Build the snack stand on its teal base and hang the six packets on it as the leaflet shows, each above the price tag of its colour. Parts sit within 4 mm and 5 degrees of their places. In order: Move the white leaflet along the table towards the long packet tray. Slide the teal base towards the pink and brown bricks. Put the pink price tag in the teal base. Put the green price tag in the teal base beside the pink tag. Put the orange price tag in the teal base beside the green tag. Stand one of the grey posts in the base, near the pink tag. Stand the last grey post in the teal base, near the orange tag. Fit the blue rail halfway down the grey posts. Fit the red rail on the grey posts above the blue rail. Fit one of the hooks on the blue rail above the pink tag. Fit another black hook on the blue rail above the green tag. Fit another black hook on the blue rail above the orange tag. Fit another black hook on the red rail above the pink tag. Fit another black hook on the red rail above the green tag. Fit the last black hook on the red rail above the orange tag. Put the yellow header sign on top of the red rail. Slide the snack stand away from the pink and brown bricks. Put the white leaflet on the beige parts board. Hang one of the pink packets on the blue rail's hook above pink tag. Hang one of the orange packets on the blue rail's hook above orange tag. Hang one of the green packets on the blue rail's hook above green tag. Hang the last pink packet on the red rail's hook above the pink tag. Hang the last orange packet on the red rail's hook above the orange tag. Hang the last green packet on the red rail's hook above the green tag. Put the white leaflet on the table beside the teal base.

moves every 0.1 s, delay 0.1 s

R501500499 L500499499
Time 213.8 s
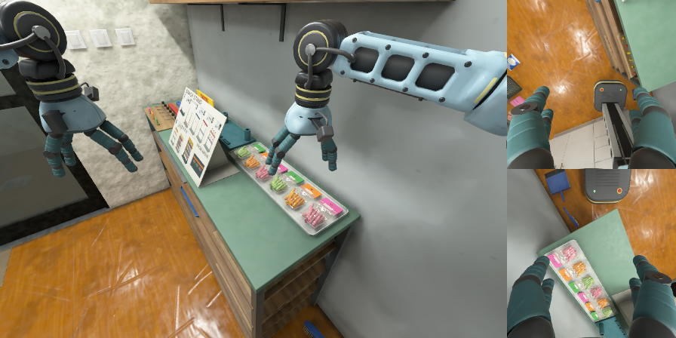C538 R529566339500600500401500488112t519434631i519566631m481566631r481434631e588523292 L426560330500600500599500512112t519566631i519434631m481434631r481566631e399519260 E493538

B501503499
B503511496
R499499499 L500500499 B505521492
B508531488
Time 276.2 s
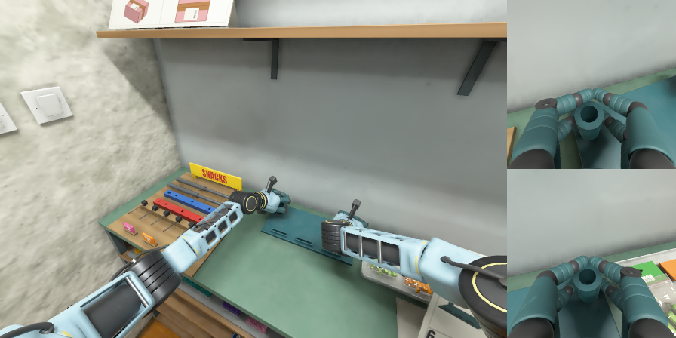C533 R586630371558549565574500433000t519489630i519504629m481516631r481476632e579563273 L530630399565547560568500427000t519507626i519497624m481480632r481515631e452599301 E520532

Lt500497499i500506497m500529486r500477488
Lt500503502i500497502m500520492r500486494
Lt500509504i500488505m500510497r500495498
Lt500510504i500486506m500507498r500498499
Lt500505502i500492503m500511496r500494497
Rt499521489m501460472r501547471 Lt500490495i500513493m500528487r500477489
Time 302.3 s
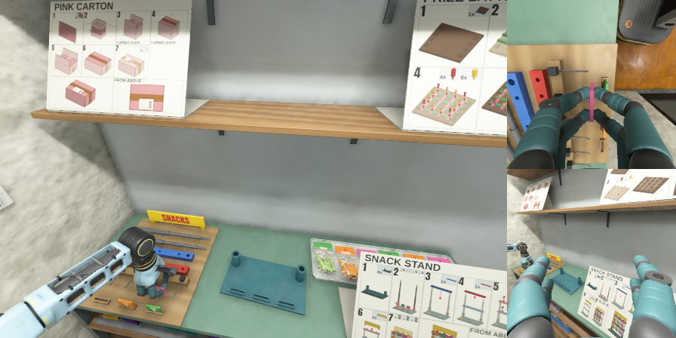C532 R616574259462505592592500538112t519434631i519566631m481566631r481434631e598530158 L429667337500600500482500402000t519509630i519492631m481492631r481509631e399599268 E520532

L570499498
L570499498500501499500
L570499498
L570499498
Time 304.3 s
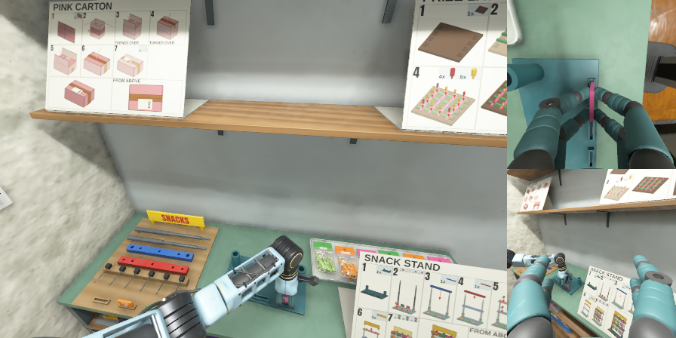C532 R616575259462505592592500538112t519434631i519566631m481566631r481434631e597530158 L530676336508600498476500403000t519509630i519492631m481492631r481509631e467611288 E520532

hold
hold
hold
hold
Lt500487494m500523486r500476486
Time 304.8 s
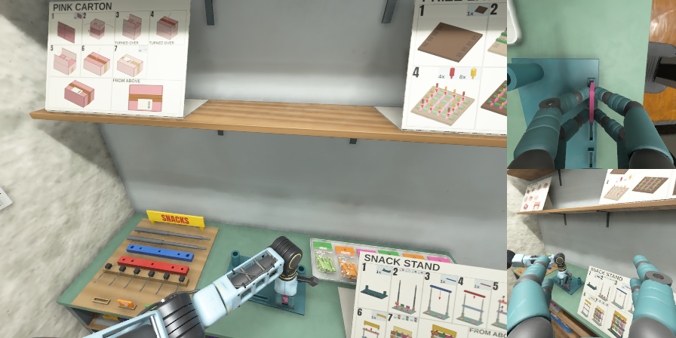C532 R616575259462505592592500539112t519434631i519566631m481566631r481434631e597530158 L530676336509600498476500403000t519509630i519492631m481492631r481509631e466611288 E520532

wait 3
L498500500
L499502500501499499500
L499503500502499499500
L499504499503499499500
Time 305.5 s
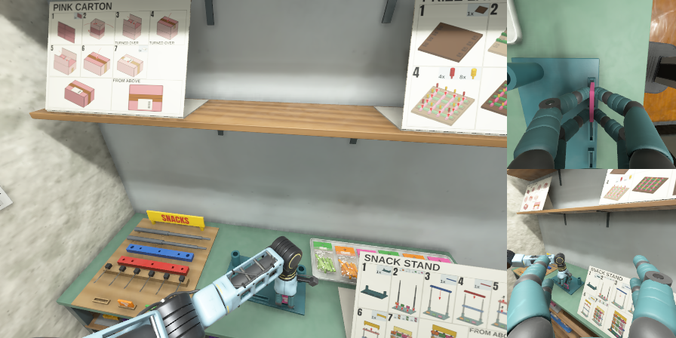C532 R616575259462505592592500539112t519434631i519566631m481566631r481434631e597530158 L529677336509600498476501403000t519509630i519492631m481493631r481509631e466611288 E520532

L499504499
L499504499
L499503499
L499503499500500499500
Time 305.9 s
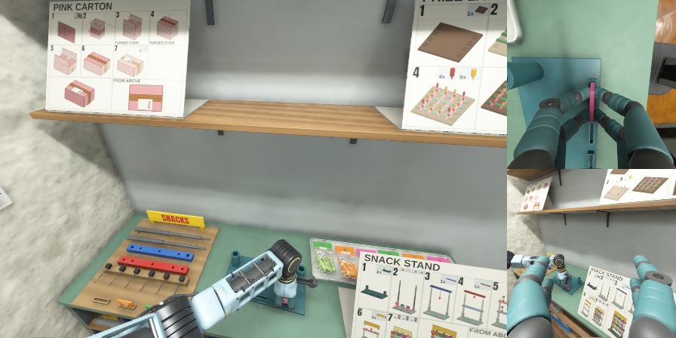C532 R616575259462505592592500538112t519434631i519566631m481566631r481434631e597530158 L530678336510600501477503403000t519509630i519492631m481493631r481509631e466612287 E520532

L499502500
L498501500
L498501500501500502500
L500502499502500506500
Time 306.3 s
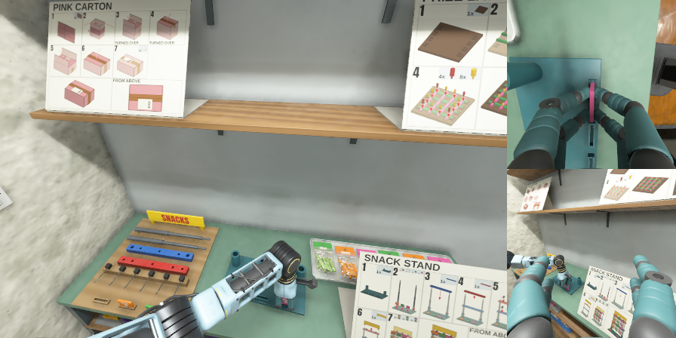C532 R616575259462505592592500539112t519434631i519566631m481566631r481434631e597530158 L530679336510599501477503403000t519509630i519492631m481493631r481509631e466612287 E520532

L501504499502500507500
L501505499502500506500
L500504499
L499502499
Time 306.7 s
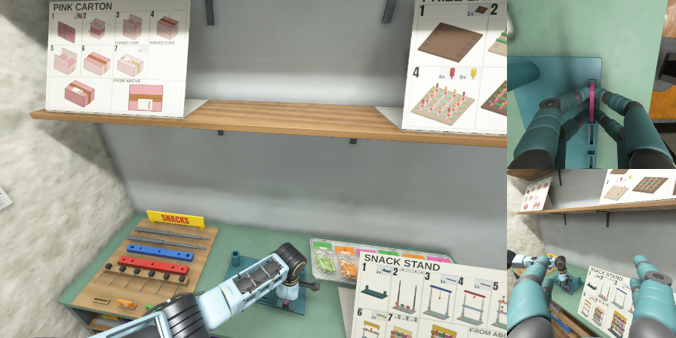C532 R616575259462505592592500538112t519434631i519566631m481566631r481434631e597530158 L530681336503600503477504403000t519509630i519492631m481493631r481509631e469610288 E520532

hold
hold
hold
hold
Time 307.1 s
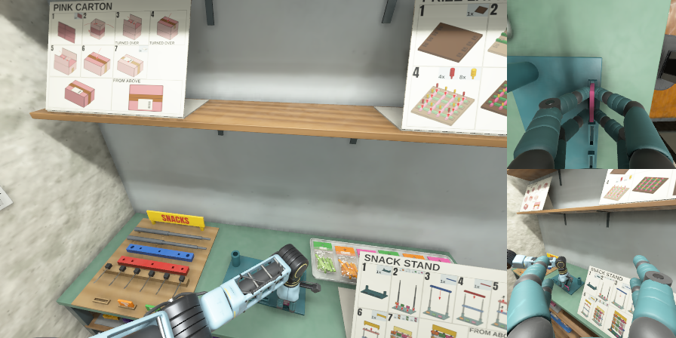C532 R616575259462505592592500538112t519434631i519566631m481566631r481434631e597530158 L530681336502600504477504403000t519509630i519492631m481493631r481509631e470610288 E520532

Lt500493497i500512494m500513493r500486493
Lt500499500i500501500m500501500r500499500
Lt500502500i500498500m500498500r500502500
Lt500504500i500496500m500496500r500504500
Lt500509500i500490500m500490500r500510500
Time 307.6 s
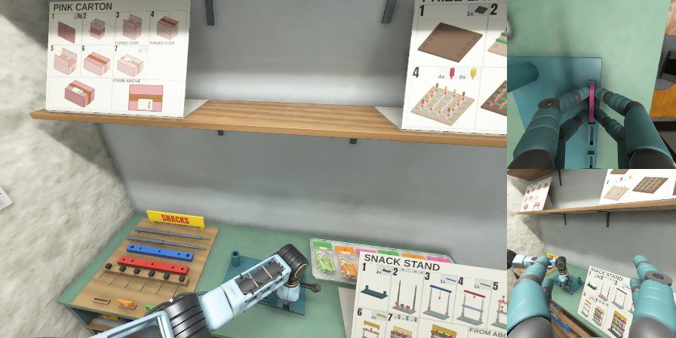C532 R616575259462505592592500539112t519434631i519566631m481566631r481434631e597530158 L530681336502600504477504403004t519510630i519490631m481490631r481510631e470610288 E520532

Lt500511500i500489499m500488499r500511499
Lt500506501i500492500m500492500r500507500
hold
hold
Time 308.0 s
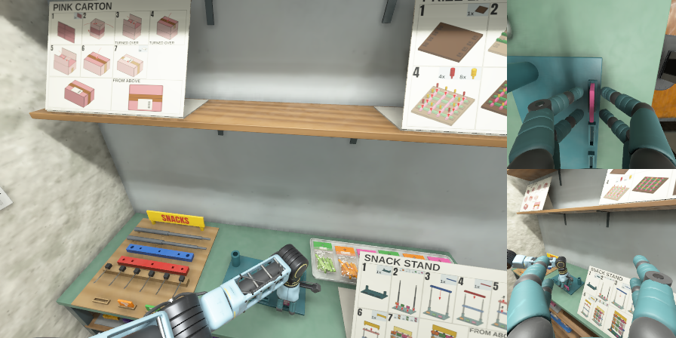C532 R616575259462505592592500539112t519434631i519566631m481566631r481434631e597530158 L530682336502600503477504403023t519520631i519480631m481480631r481520631e470610288 E520532

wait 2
L499490499
L497478499
L486466498
L471462497500499500500
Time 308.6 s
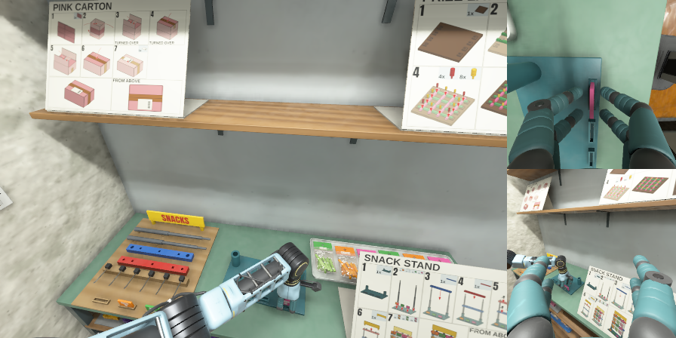C532 R616575259462505592592500539112t519434631i519566631m481566631r481434631e597530158 L530678336502600504477504403023t519519631i519480631m481480631r481520631e468610288 E520532

L450472497499499501500
L432486496499498501500
L422496497e435509489
L419500497499499501500e434503487
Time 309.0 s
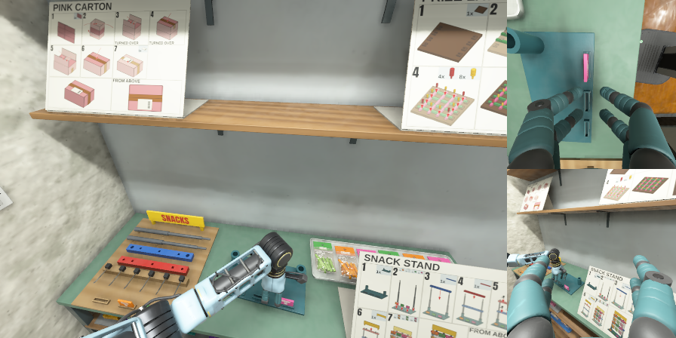C532 R616575259461505592592500539112t519434631i519566631m481566631r481434631e597530158 L515668335502600504478504402023t519519631i519480631m481480631r481520631e453615286 E520532

L419500497498499501500
L419500496498498501500
L419500496
L419500496
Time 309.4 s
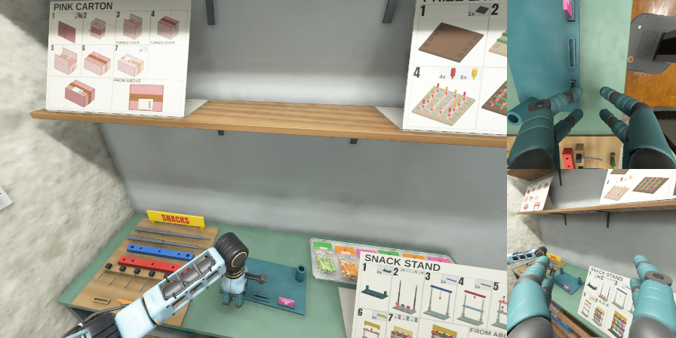C532 R616575259461505592592500539112t519434631i519566631m481566631r481434631e598530158 L487668333502600503480503402023t519519631i519480631m481480631r481520631e429615280 E520532

L419500497499498501500
L419500497
L419500497
L420500497500499501500
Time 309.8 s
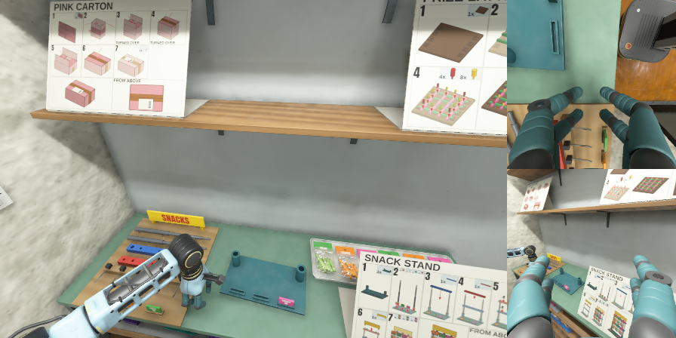C532 R616575259461505592592500539112t519434631i519566631m481566631r481434631e598530158 L458668332502600502482502402023t519519631i519480631m481480631r481520631e409608271 E520532

L422501497500498501500
L427504497
L447512497
L468519498
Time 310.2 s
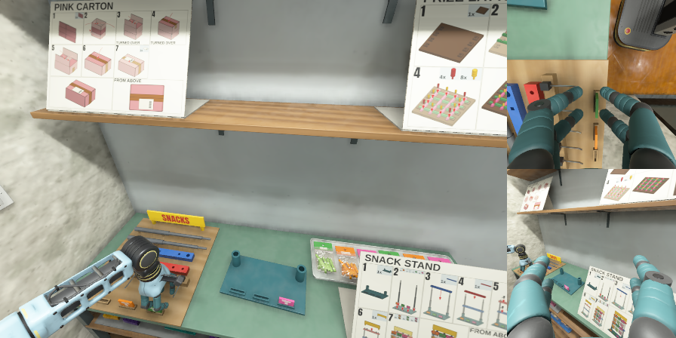C532 R616574259461505592592500539112t519434631i519566631m481566631r481434631e598530158 L430669331502600502484502401023t519519631i519480631m481480631r481520631e395596263 E520532

L486517499
hold
hold
L500500499500500501500
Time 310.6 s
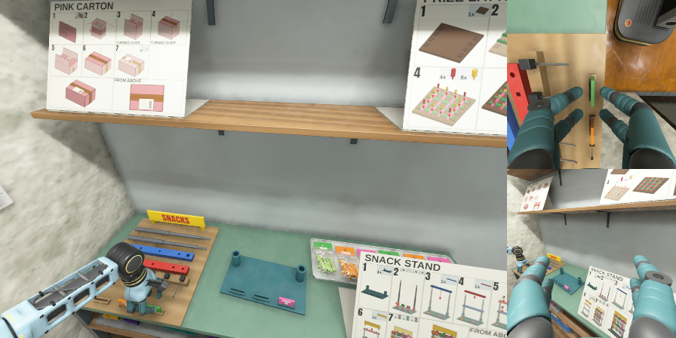C532 R616574259462505592592500539112t519434631i519566631m481566631r481434631e598530158 L421674330501600502484502401023t519519631i519480631m481480631r481520631e394596261 E520532

hold
hold
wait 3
L501500500
hold
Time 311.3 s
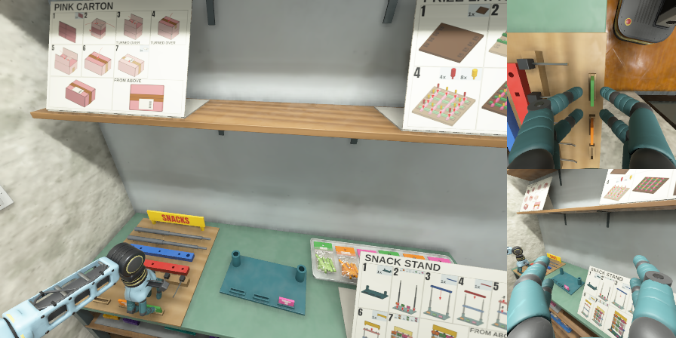C532 R616574259462505592592500538112t519434631i519566631m481566631r481434631e598530158 L421674330501600502484502401023t519519631i519480631m481480631r481520631e394596262 E520532

L501500500
hold
hold
hold
L500508499
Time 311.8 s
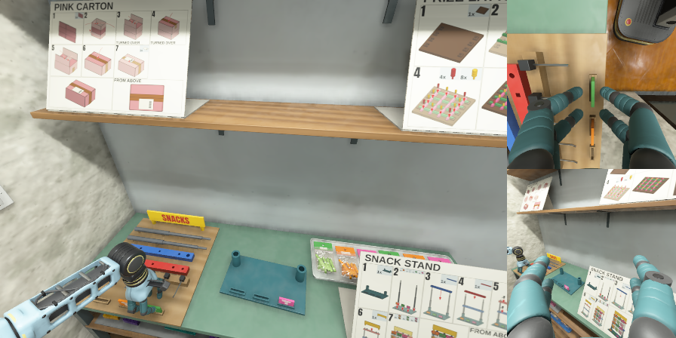C532 R616574259462505592592500538112t519434631i519566631m481566631r481434631e598530158 L422674330501600502484502401023t519519631i519480631m481480631r481520631e395596262 E520532

L500516499499499500500
L501521499
L501520499
L501514499
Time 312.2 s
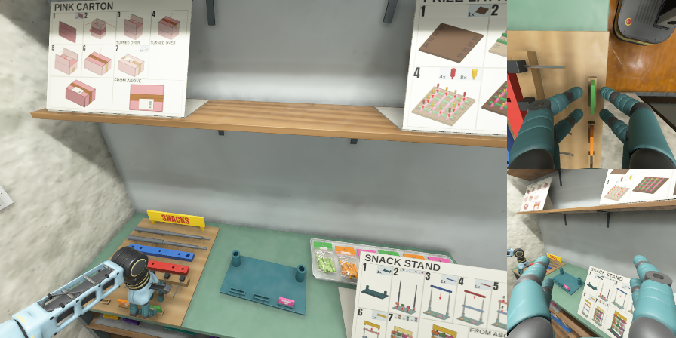C532 R616574259462505592592500538112t519434631i519566631m481566631r481434631e598530158 L422680330501600500485501401023t519519631i519480631m481480631r481520631e396598262 E520532

L500507499
hold
hold
hold
Lt500494500i500504500m500505500r500495500
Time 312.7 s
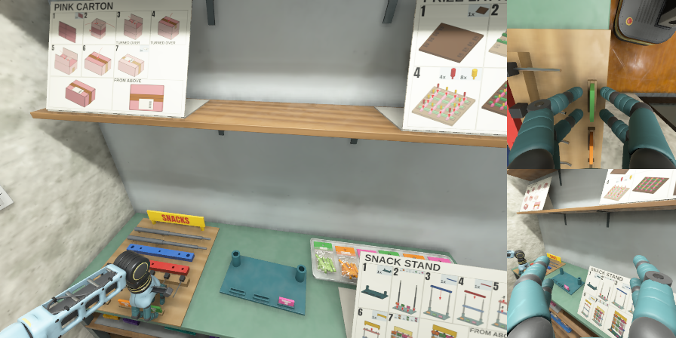C532 R616574259462505592592500538112t519434631i519566631m481566631r481434631e598530158 L422683330500600501485501401023t519519631i519480631m481480631r481520631e398600263 E520532

hold
Lt500494500i500505500m500505500r500495500
Lt500494500i500505500m500505500r500495500
Lt500494500i500504500m500505500r500495500
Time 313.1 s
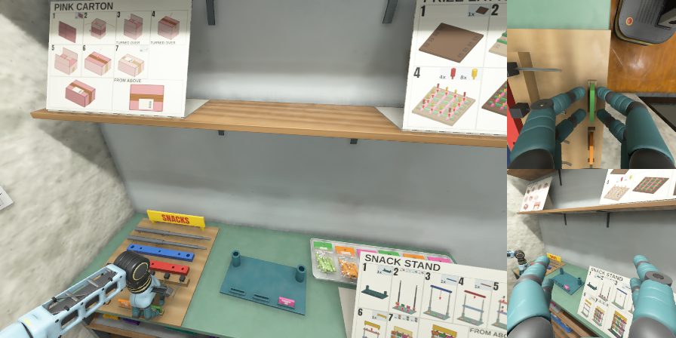C532 R616574259462505592592500538112t519434631i519566631m481566631r481434631e598530158 L422683330501600501485501401013t519513631i519484631m481485631r481515631e398600262 E520532

Lt500494500i500504500m500505500r500495500
Lt500494500i500505500m500505500r500495500
Lt500499500m500503500r500495500
Li500500501m500500499r500495500
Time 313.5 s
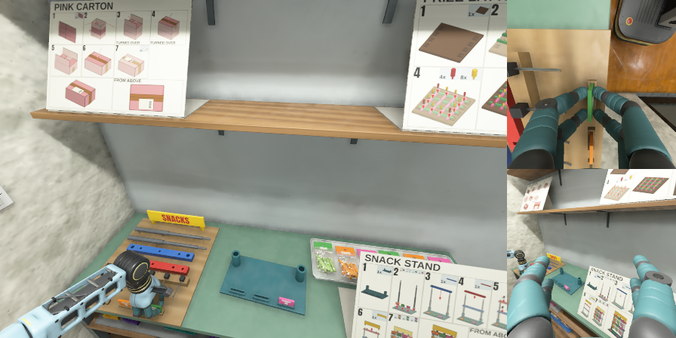C532 R616574259462505592592500538112t519434631i519566631m481566631r481434631e598530158 L422683330501600501485501401003t519508632i519488631m481489632r481510631e398600263 E520532

Lt500497498i500501499m500502499r500499499
Lt500490496i500510495m500511495r500491495
Lt500485493i500520490m500521490r500483490
Lt500482491i500525487m500526486r500478487
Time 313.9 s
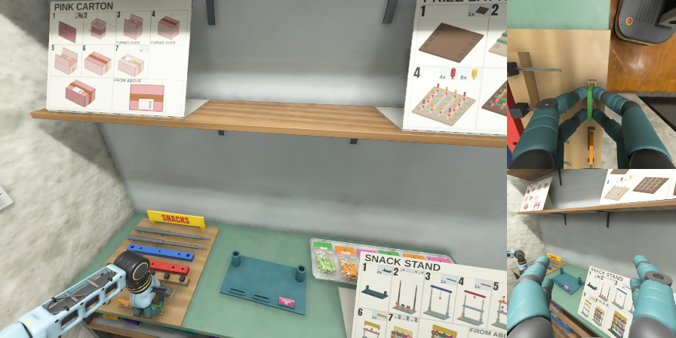C532 R616574259462505592592500538112t519434631i519566631m481566631r481434631e598530158 L422683330501600501485501401002t519507631i519489631m481489631r481507630e398600262 E520532

Lm500525487r500479488
Lm500524487
hold
hold
L499492500
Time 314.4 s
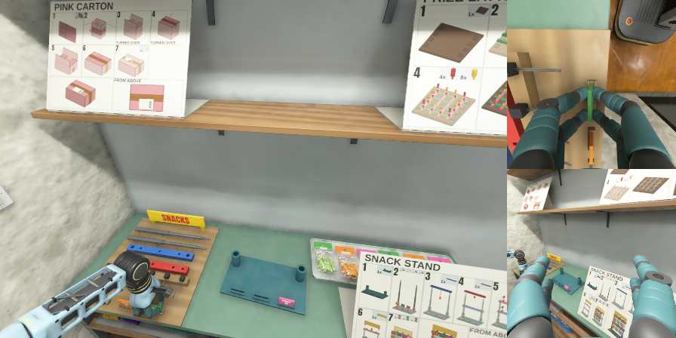C532 R616574259462505592592500538112t519434631i519566631m481566631r481434631e598530158 L422683330501600501485501401000t519506631i519490631m481490631r481507630e398600263 E520532

L500484500
L502472500
L508465500
L527468502499501500500
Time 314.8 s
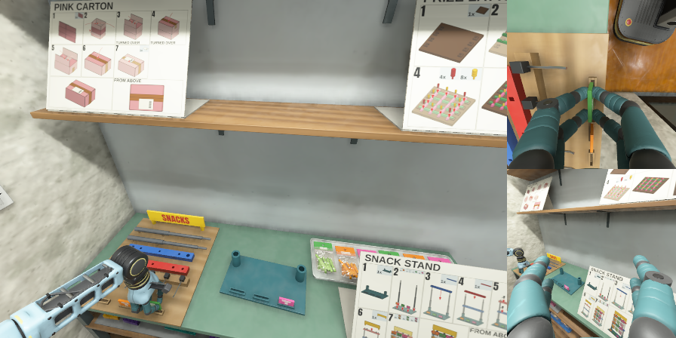C532 R616574259462505592592500539112t519434631i519566631m481566631r481434631e598530158 L422676330500600501485501401000t519506631i519490631m481491631r481507630e396598262 E520532

L547477505
L563488507499502500500
L571494508500502500500
L574498509500502500500
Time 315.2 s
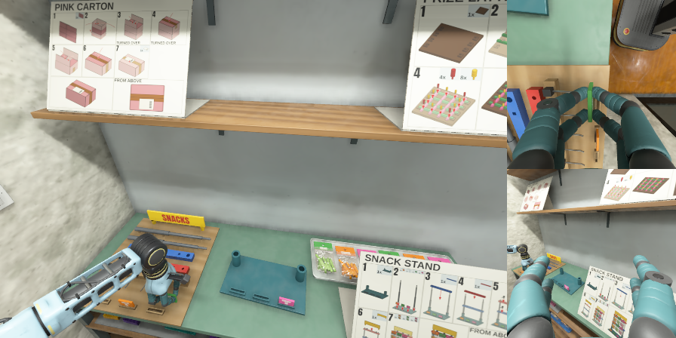C532 R616574259462505592592500538112t519434631i519566631m481566631r481434631e598530158 L440668332500600500483500401000t519506631i519490631m481491631r481507630e399599267 E520532

L574499509500502500500
L573499508500502499500
L573498507500502499500
L573498507500502499500
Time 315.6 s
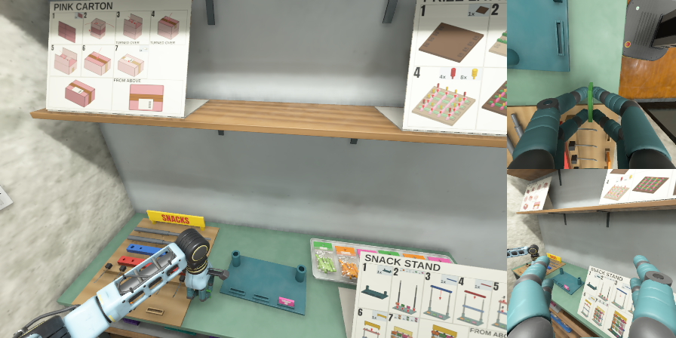C532 R616575259462505592592500538112t519434631i519566631m481566631r481434631e598530158 L466668336500600500481500402000t519506631i519490631m481491631r481507630e414609277 E520532

L573499507
L573499508501502499500
L570500508501502499500
L560507506500502497500
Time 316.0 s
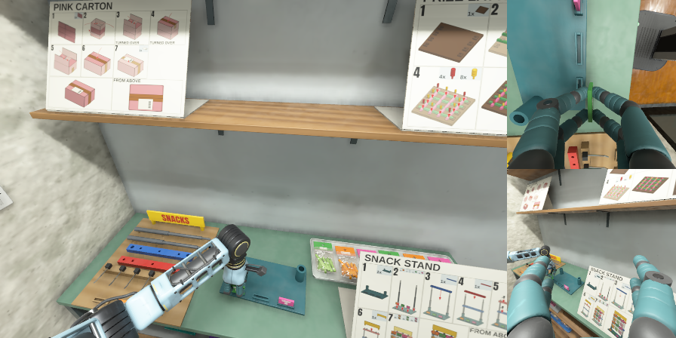C532 R616575259462505592592500538112t519434631i519566631m481566631r481434631e597530158 L493668339500600499479499402000t519506631i519490631m481491631r481507630e435613285 E520532

L547516505500502495500
L526524502499501493500
L510525501499500492500
L500518500
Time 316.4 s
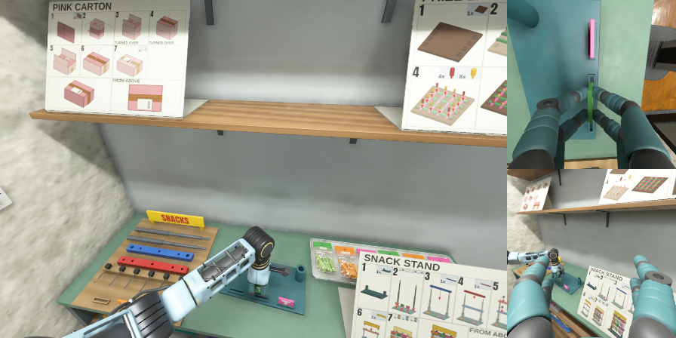C532 R616575259462505592592500538112t519434631i519566631m481566631r481434631e597530158 L509674341505600498477499403000t519506631i519490631m481491631r481507630e450613289 E520532

L497509500
hold
hold
hold
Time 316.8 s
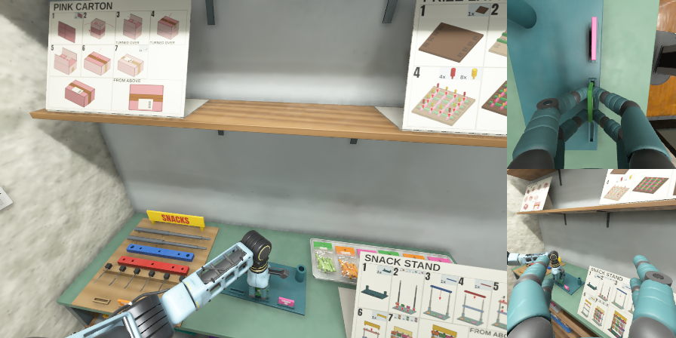C532 R616575259462505592592500538112t519434631i519566631m481566631r481434631e597530158 L509677341508600498477500403000t519506631i519490631m481491631r481507630e451613288 E520532

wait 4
L498500499
hold
hold
hold
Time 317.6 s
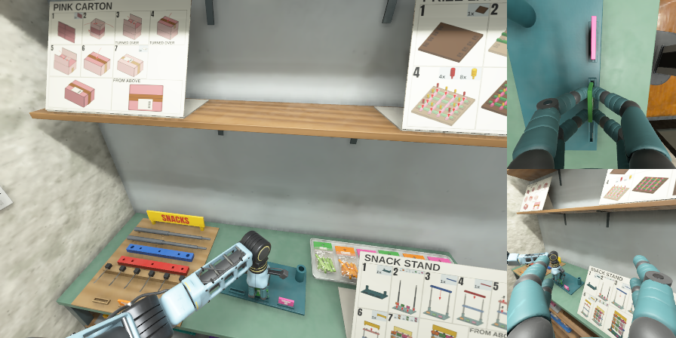C532 R616575259462505592592500538112t519434631i519566631m481566631r481434631e597530158 L509678341508600498477500403000t519506631i519490631m481491631r481507630e450613288 E520532

L498500499502501499500
L498502497504501498500t500484492i500524486r500480489
L498504496505501497500
L499504496
L499503498502500499500
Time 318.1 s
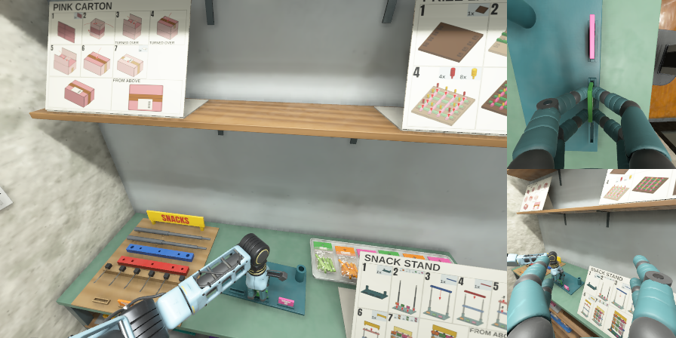C532 R616575259462505592592500539112t519434631i519566631m481566631r481434631e597530158 L508678340510599501476504403000t519506631i519490631m481491631r481507630e448615286 E520532

L499503499
L498503500
hold
L497501499500500501500
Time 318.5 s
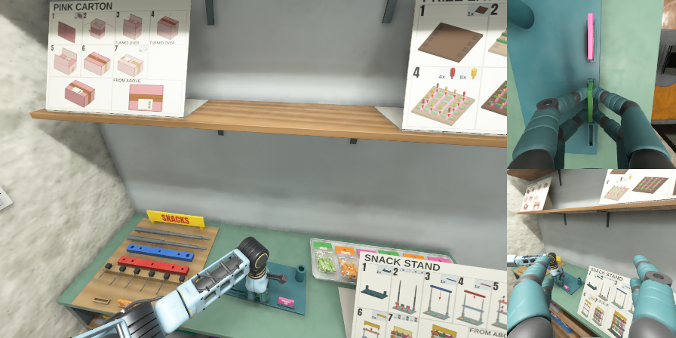C532 R616575259462505592592500538112t519434631i519566631m481566631r481434631e597530158 L508680340511599503476506403000t519506631i519490631m481491631r481507630e448615286 E520532

L499502499501500504500
L501504499502500507500
L501505499502500507500
L500505499
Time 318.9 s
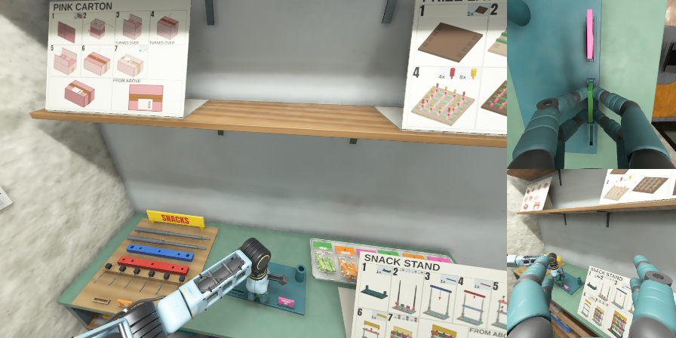C532 R616575259462505592592500538112t519434631i519566631m481566631r481434631e597530158 L509681340507600504476506403000t519506631i519490631m481491631r481507630e449615286 E520532

hold
hold
Lt500485492i500523487m500522488
Lt500493497i500512495m500511496r500490496
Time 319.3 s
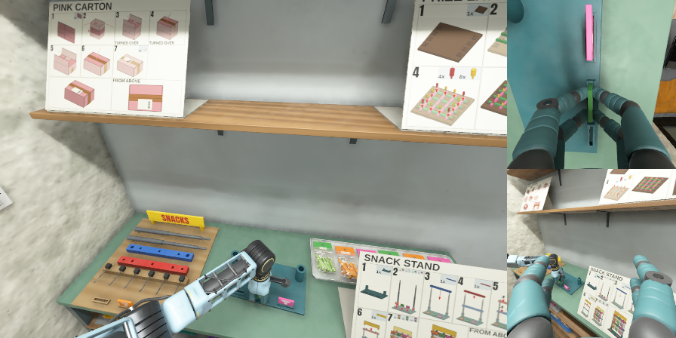C532 R616575259462505592592500538112t519434631i519566631m481566631r481434631e597530158 L509682340503600505476506403000t519506631i519490631m481491631r481507630e451615286 E520532

Lt500501500i500499500m500499500r500501500
Lt500502500i500497500m500498500r500503500
Lt500504500i500496500m500496500r500504500
Lt500513500i500489500m500489500r500511500
L499500499500500500500m500489500r500511500
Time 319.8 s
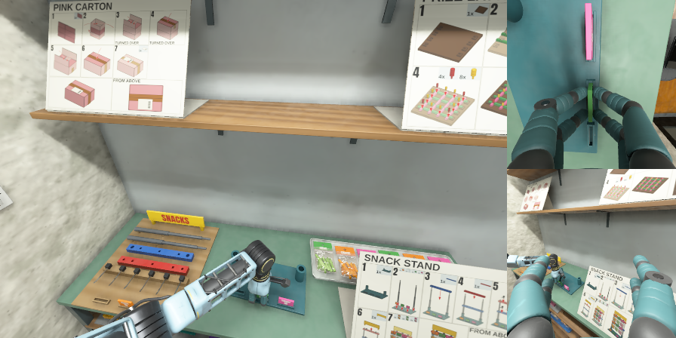C532 R616575259462505592592500538112t519434631i519566631m481566631r481434631e597530158 L509682340503600505476506403007t519510631i519487631m481487631r481510631e451615286 E520532

Lt500508500i500495500m500494500r500508500
hold
Lm500501500
hold
L499500500
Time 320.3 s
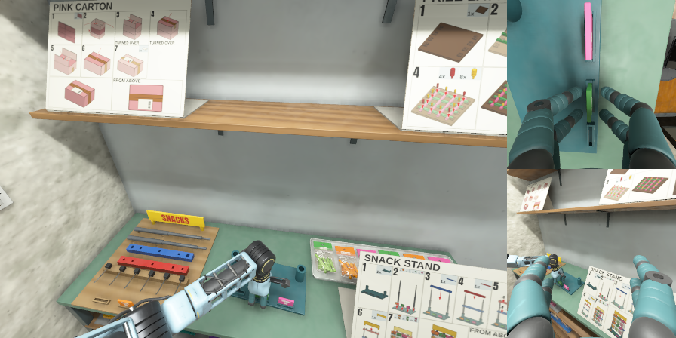C532 R616575259462505592592500538112t519434631i519566631m481566631r481434631e597530158 L509682340503600505476506403024t519520631i519480631m481480631r481520631e451615286 E520532

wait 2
L499498499
L499490499
L497480498
L489468498
L478463497
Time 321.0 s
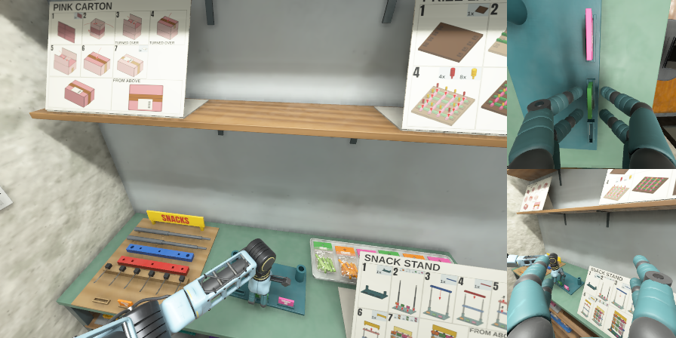C532 R616575259462505592592500539112t519434631i519566631m481566631r481434631e597530158 L509679340503600505476506403024t519520631i519480631m481480631r481520631e450615286 E520532

L458471497499499500500
L440484497499498501500
L428494497499498501500
L425499497499498501500
